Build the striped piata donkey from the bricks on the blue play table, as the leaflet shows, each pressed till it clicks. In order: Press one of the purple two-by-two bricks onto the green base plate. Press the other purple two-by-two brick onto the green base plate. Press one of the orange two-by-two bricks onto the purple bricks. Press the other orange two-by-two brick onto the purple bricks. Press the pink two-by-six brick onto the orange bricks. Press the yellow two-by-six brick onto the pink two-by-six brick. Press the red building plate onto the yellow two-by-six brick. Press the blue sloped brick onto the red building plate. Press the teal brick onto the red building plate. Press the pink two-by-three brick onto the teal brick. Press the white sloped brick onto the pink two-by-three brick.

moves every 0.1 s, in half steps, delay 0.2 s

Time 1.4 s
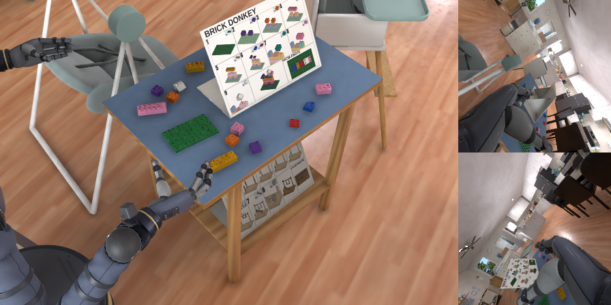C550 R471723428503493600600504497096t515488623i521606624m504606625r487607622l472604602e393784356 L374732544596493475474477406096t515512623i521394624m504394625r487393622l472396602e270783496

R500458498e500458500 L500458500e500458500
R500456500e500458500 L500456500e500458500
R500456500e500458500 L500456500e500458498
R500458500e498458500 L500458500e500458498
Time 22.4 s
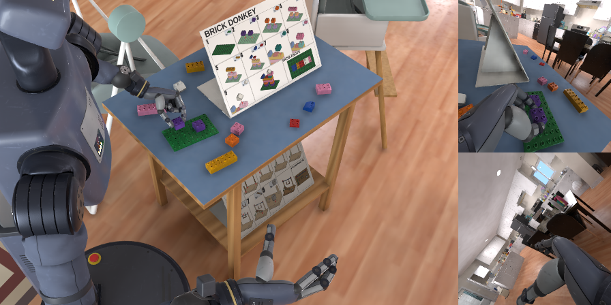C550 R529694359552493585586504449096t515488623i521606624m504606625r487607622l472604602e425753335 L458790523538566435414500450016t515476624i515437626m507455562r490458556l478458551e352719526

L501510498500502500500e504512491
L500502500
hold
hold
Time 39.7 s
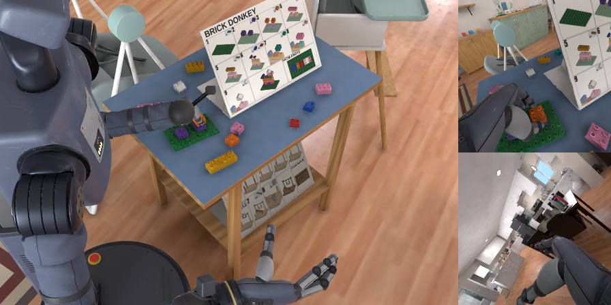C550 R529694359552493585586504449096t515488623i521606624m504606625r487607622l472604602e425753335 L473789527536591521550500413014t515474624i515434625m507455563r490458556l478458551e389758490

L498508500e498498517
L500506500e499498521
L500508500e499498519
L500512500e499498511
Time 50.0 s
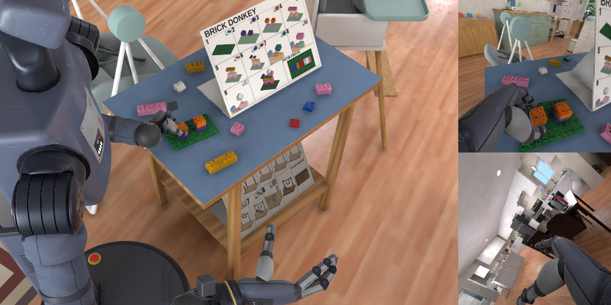C550 R529694359552493585586504449096t515488623i521606624m504606625r487607622l472604602e425753335 L459791520557576532552497415027t515483624i516425626m506457569r490458560l478460554e367748496

L465480573506518492500r500500502e439432576
L460496587507522488500r500500502e432416571
L454506584504524493500r500500502l500500502e430416534
L447510574500524506500r500501501e435426502
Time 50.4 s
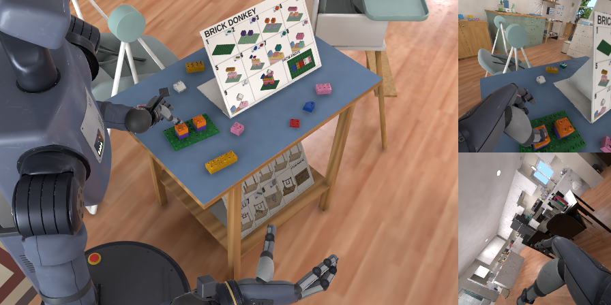C550 R529694359552493585586505449096t515488623i521606624m504606625r487607622l472604602e425753335 L454784529561574529545498411036t515489624i515418626m506457574r490459564l478461558e358740506

L440510557496522517500r500501501l501500501e449436493
L441508542496520524500e460444496
L437512529496516526500e466454488
L433516519496514524500e467458476
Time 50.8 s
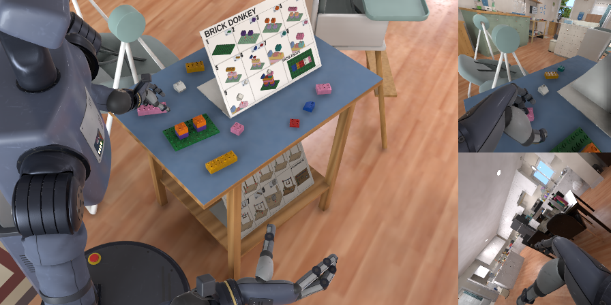C550 R529694359552493585586504449096t515488623i521606624m504606625r487607622l472604602e425753335 L444786544563576517528498404037t515489624i515418626m506457574r490460566l478461559e345723510

L446518508498512515500e474476463
L467520500500508508500e485498458
L485516498e496508470
Le498504486
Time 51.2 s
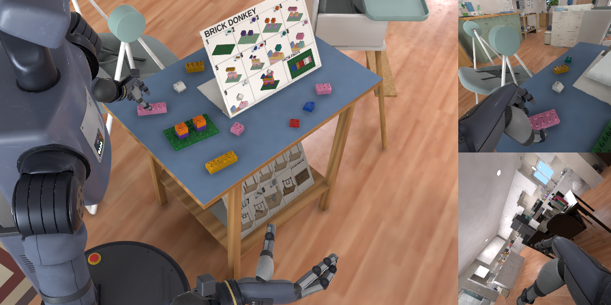C550 R529694359552493585586504449096t515488623i521606624m504606625r487607622l472604602e425753335 L431790549552585508517499401037t515489624i515418626m506457574r490460566l479461559e338715506

hold
hold
L506508500t500497500i500502500
L513518501t500495500i500505500
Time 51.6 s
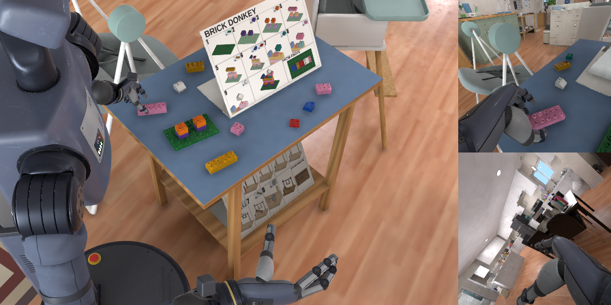C550 R529694359552493585586504449096t515488623i521606624m504606625r487607622l472604602e425753335 L428792548551586508516500401037t515489624i515418626m506457574r490460566l479461559e338716502

L515524502
L515526502t500496500i500505500
L511520503t500496500i500505500
L509512502i500505500
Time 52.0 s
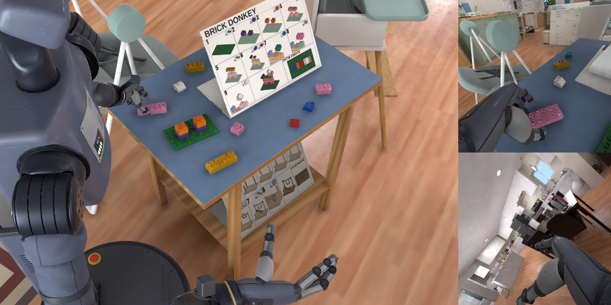C550 R529694359552493585586505449096t515488623i521606624m504606625r487607622l472604602e425753335 L431795549551586508516500401031t515485624i515422626m506457574r490460566l479461559e340719502

L504506499t500496500i500506500
Lt500496500i500506500
L500500500t500496500i500506500
Lt500496500i500506500
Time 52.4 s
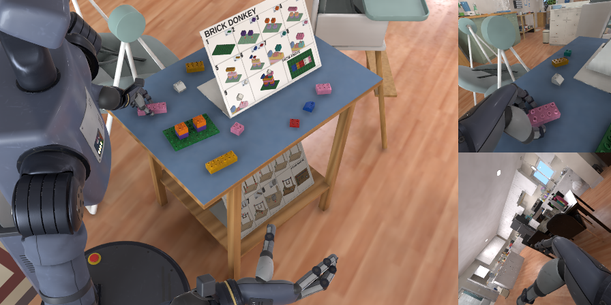C550 R529694359552493585586504449096t515488623i521606624m504606625r487607622l472604602e425753335 L433798549551586508516500401024t515481624i515427626m506457574r490460566l479461559e342723502

Lt500496500i500506500
Lt500499500i500501500
Lt501488497i502513496m500500499r500500499l500500499
Lt502475492i504525490m500500497r500500497l500500497
L500498500t504465487i506534484
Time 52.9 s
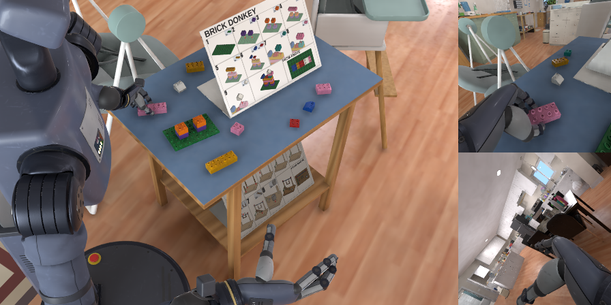C550 R529694359552493585586504449096t515488623i521606624m504606625r487607622l472604602e425753335 L433798549551586508516500401018t515478625i515433626m506457574r490460566l479461559e342723502

L500480500m500500497r500500497
L505460497500496500500t504466487m500500497r500500497l501499498e492484510
L524442481500490500500m500500497l501499498e501500506
L545434466500484500500m500500497r500500497l501499498e517530494
